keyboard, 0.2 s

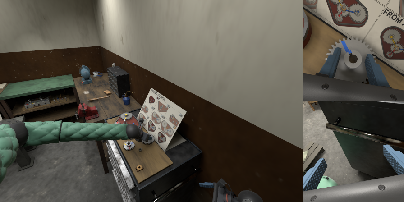R 230 721 349, -72 57 40, 45 -4 89, 110. L -29 683 713, 40 72 57, 81 0 -58, 47. Base. Camera 730, 0 49 87, 100 0 0

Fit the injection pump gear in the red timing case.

L> x25
